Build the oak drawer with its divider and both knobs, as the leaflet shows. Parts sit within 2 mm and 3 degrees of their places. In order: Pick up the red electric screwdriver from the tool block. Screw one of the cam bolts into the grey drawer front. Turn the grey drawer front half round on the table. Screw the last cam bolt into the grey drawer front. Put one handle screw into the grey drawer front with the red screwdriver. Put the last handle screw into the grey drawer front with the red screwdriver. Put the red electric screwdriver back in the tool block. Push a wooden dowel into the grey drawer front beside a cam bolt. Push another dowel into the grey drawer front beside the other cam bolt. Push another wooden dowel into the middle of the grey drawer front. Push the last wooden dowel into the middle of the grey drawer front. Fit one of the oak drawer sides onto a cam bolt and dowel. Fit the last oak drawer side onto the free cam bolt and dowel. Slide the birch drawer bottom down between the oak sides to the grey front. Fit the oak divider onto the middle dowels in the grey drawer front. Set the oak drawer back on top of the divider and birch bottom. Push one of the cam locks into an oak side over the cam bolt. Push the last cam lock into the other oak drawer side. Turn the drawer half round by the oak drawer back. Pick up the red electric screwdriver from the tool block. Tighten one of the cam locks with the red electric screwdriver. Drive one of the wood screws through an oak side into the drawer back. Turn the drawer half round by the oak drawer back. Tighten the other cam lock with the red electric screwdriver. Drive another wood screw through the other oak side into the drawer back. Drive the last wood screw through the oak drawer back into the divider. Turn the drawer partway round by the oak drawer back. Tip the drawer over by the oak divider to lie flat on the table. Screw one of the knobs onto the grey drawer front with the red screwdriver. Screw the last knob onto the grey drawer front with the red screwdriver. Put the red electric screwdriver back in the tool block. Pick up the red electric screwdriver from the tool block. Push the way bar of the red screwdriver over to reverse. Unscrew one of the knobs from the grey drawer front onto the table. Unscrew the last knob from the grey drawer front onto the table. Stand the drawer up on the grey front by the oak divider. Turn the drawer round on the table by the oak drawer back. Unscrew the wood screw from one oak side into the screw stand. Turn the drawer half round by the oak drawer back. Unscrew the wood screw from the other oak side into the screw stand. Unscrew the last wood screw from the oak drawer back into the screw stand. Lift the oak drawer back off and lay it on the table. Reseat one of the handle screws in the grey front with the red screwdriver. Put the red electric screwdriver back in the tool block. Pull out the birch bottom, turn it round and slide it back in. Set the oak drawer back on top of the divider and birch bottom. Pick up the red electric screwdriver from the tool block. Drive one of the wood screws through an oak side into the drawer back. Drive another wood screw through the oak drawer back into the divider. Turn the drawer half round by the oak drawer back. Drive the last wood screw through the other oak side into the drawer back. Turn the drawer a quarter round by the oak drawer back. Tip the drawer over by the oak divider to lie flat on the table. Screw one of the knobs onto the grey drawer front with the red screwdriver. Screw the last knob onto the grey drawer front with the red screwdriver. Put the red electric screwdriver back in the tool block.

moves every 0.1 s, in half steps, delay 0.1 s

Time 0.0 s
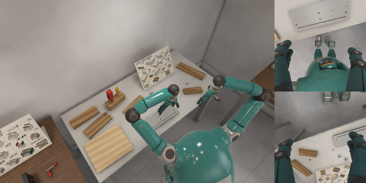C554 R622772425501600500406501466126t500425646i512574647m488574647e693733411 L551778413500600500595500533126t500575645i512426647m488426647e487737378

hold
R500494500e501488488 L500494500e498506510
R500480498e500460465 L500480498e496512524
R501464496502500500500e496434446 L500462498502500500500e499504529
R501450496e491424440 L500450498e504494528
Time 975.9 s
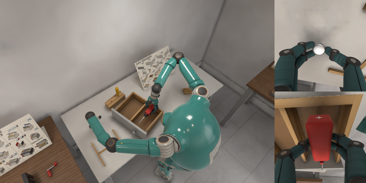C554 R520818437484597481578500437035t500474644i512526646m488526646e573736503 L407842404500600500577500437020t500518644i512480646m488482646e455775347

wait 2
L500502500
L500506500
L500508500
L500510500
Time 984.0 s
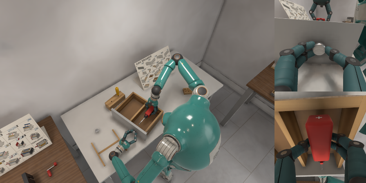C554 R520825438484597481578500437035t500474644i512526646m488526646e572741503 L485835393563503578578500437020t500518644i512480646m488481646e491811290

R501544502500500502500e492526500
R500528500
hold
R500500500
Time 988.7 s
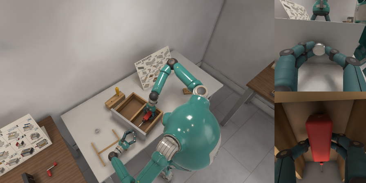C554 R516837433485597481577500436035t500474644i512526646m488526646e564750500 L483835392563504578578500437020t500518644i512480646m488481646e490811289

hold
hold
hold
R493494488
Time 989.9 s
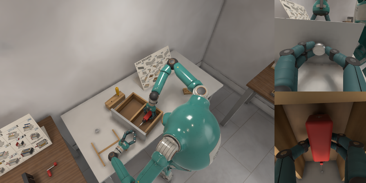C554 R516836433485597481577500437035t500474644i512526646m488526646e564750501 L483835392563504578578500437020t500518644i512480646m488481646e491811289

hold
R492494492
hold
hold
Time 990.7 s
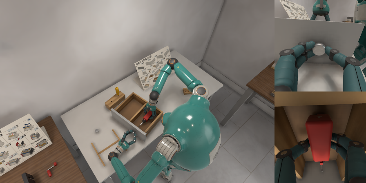C554 R517836434484597481578500437035t500474644i512526646m488526646e565750501 L483835392563503578578500437020t500518644i512480646m488481646e490811289

hold
hold
hold
R492494490
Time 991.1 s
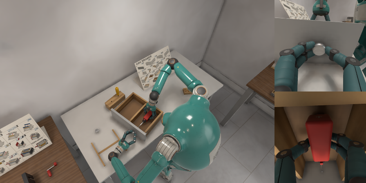C554 R517836434485597481577500437035t500474644i512526646m488526646e565750501 L483835392563503578578500437020t500518644i512480646m488481646e490811289

hold
R492494490
hold
hold
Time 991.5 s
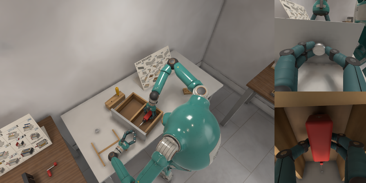C554 R517836434485597481577500437035t500474644i512526646m488526646e565750501 L483835392563503578578500437020t500518644i512480646m488481646e490811289

R492494490
hold
hold
hold
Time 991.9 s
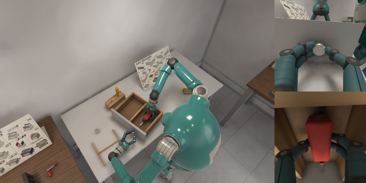C554 R517836434485597481578500437035t500474644i512526646m488526646e565750501 L483835392563503578578500437020t500518644i512480646m488481646e490811289

hold
hold
hold
hold
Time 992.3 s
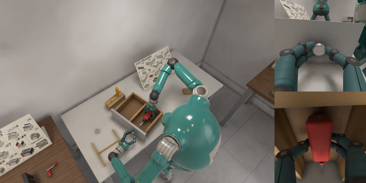C554 R517836434485597481578500437035t500474644i512526646m488526646e565750501 L483835392563503578578500437020t500518644i512480646m488481646e490811289

hold
hold
hold
hold
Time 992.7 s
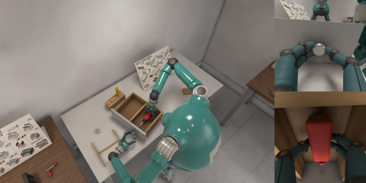C554 R517836434485597481578500437035t500474644i512526646m488526646e565750501 L483835392563503578578500437020t500518644i512480646m488481646e491811289

hold
hold
hold
hold
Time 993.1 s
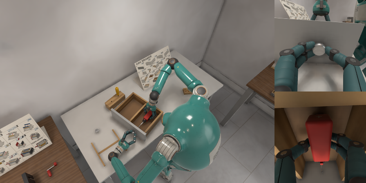C554 R517836434485597481578500437035t500474644i512526646m488526646e565750501 L483835392563503578578500437020t500518644i512480646m488481646e490811289

hold
hold
hold
hold
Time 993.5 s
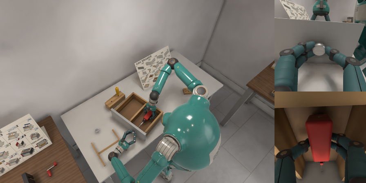C554 R517836434485597481578500437035t500474644i512526646m488526646e565750501 L483835392563503578578500437020t500518644i512480646m488481646e491811289

R492494492
hold
R494494492 Lt500466480i500528488
hold
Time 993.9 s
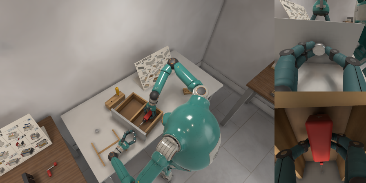C554 R517836434484597481578500437035t500474644i512526646m488526646e565750501 L483835392563503578578500437020t500518644i512480646m488481646e491811289

hold
hold
hold
hold
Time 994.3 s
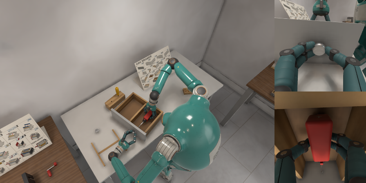C554 R517836434484597481578500437035t500474644i512526646m488526646e565750501 L483835392563503578578500437020t500518644i512480646m488481646e491811289

hold
R494494492 L508500508
R495494495 L507500506
R497496497 L505500505
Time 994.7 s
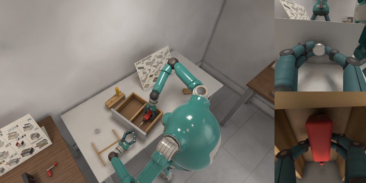C554 R517836434484597481578500437035t500474644i512526646m488526646e565750501 L483835392563503578578500437020t500518644i512480646m488481646e491811289

R499496498 L503500503
R500496500 L502500500
R500496500 L499500498
R500498500 L492500490
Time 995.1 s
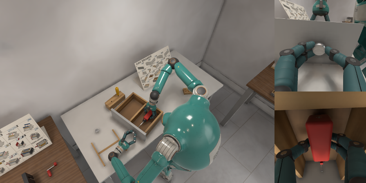C554 R517836434484597480578500437035t500474644i512526646m488526646e566750502 L484835392563503578578500437020t500518644i512480646m488481646e491811289

L484500482
L479500475
R502496500 L478498472
R501494502 L479498475
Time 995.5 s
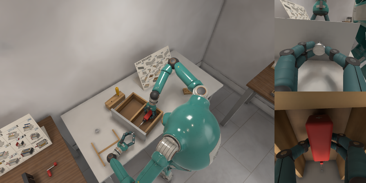C554 R517836434484597480578500437035t500474644i512526646m488526646e566750502 L481835388563503578578500437020t500518644i512480646m488481646e490810288

R501490502 L482498479
R501490502
R501488502
R503486503 L500500500
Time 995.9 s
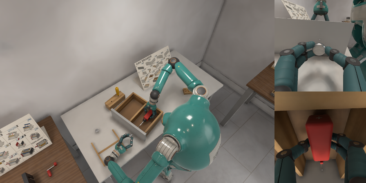C554 R517835435484597480578500437035t500474644i512526646m488526646e567749502 L477835384563503578578500437020t500518644i512480646m488481646e490809287

R503484503
R505476505
R504468507
R503476505
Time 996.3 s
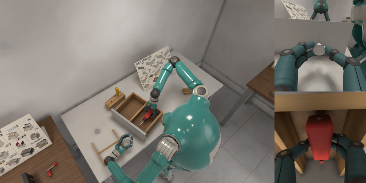C554 R518831436484597480578500437035t500474644i512526646m488526647e568747503 L477835384563503578578500437020t500518644i512480646m488481646e490809288

hold
hold
hold
R500488500 L488492507492500506500
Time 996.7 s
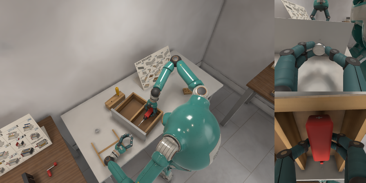C554 R519828436484597480578500437035t500474644i512526646m488526647e570745503 L477835384563503578578500437020t500518644i512480646m488481646e490809288

R500474500 L474484516483500512500
R500452500 L450472531470500524500
R500434500e513454497 L433464542459500534500e423420521
R500420500m500463483 L425462548454500539500e418410536
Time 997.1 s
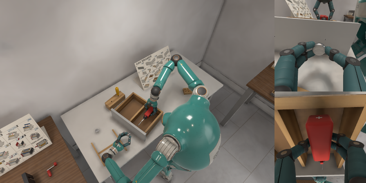C554 R519825436484597480578500437035t500474644i512526646m488526647e571742503 L473833386563514577578499437020t500518644i512480646m488481646e483803289

R504418501500502500500 L423470550452500538500e422418554
R503420503 L420480553452500540500
R505432503 L420494553451500542500
R501446502500502500500 L417502555451500542500
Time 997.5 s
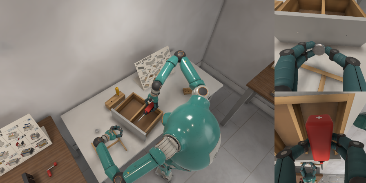C554 R519807436483597480577500437035t500474644i512526646m488526646e576731502 L455827398551560562577499437020t500518644i512480646m488481646e467786300

R502466500 L419514555451498542500
R500484500 L424528554451498542500
L424538554452500540500
L426546554454500539500
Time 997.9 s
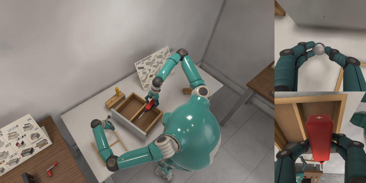C554 R520799436483597480577500436035t500474644i512526646m488526646e578727502 L439830408531587538578500437020t500518644i512480646m488481646e456779323

L432550552456502537500
L450540538466502529500
L470526524479500520500i500529486
L487514511489500510500
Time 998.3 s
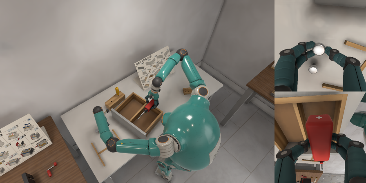C554 R519799437483597480577500436035t500474644i512526646m488526646e578727502 L422840419503600504577500437020t500518644i512480646m488481646e455777350

hold
hold
hold
hold
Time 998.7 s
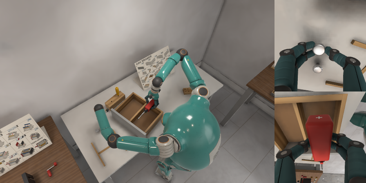C554 R519798436483597480577500436035t500474644i512526646m488526646e578727502 L420842420499600499578500437020t500518644i512480646m488481646e456777354

hold
L500502500
L502502500
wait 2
L500500500
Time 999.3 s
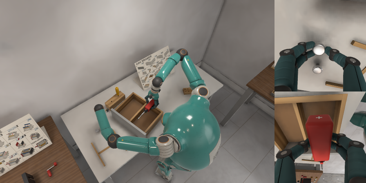C554 R519799436483597480577500436035t500474644i512526646m488526646e578728502 L421842420499600500578500437020t500518644i512480646m488481646e456778354

hold
L500502500
L500504500
L500508500
L500510500
L500510500
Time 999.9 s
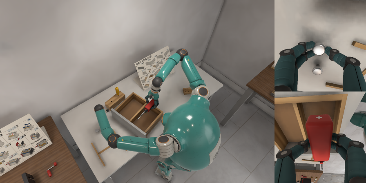C554 R519799436483597480577500436035t500474644i512526646m488526646e578727502 L421844420499600500578500437020t500518644i512480646m488481646e456778354

L500510500
L500510500
L500510498
L500500500
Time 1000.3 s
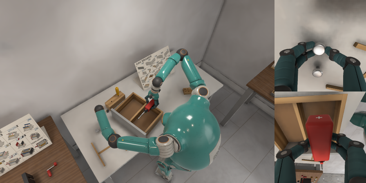C554 R520798436483597480577500436035t500474644i512526646m488526646e578727502 L420845420499600500578501437020t500518644i512480646m488481646e457779355

hold
L500500500
hold
hold
hold
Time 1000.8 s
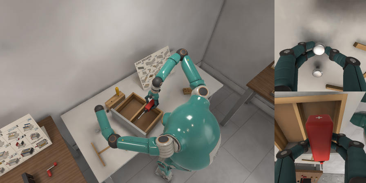C554 R519799436483597480577500436035t500474644i512526646m488526646e578728502 L420845420499600500578501437020t500518644i512480646m488481646e457779355

Lt500477489i500520492m500520492
Lt500494498i500505499m500505499
Lt500501500i500499500m500499500
Lt500502500i500498500m500498500
Lt500503500i500497500m500497500
Lt500505500i500495500m500494500
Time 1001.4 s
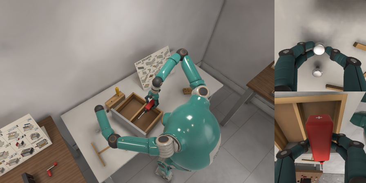C554 R519798436483597480577500436035t500474644i512526646m488526646e578727502 L420845420499600500578501437025t500520645i512478646m488479647e457779355

Lt500512500i500489500m500488499
Lt500510501i500491500m500490500
Li500495500m500494500
hold
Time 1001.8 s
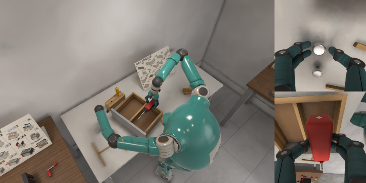C554 R519799436483597480577500436035t500474644i512526646m488526646e578727502 L420845420499600500578500437040t500528645i512471646m488471646e457779355

Lt500501500
Lt500501500
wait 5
L499498498
hold
hold
hold
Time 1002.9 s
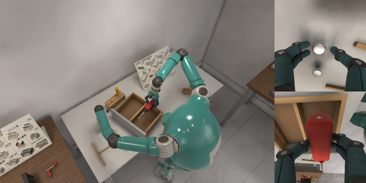C554 R519798436483597480577500436035t500474644i512526646m488526646e578727502 L420845420499600500578500437047t500533645i512468646m488468647e457779354

R493494513506496501500 L500492500
R483490531514490503500 L500482500t500496500i500504500m500504500
R466482556525480506500 L501466502t500491498i500507499m500507499
R456478576535472508500 L503454505t500497500i500503500m500503500
